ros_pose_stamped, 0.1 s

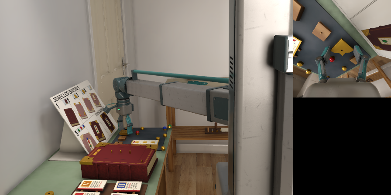R 798 597 30, 0 0 -100, 72 70 0, 67. Camera -597 282 510, 97 14 -22, 13 -99 -5
pose: {position: {x: 0.7979, y: 0.5974, z: 0.0299}, orientation: {x: -0.390, y: -0.921, z: -0.002, w: 0.000}}
gripper: {position: 0.0670}

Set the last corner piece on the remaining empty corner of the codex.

pose: {position: {x: 0.7686, y: 0.5871, z: 0.0589}, orientation: {x: -0.325, y: -0.946, z: -0.002, w: 0.001}}
gripper: {position: 0.0572}
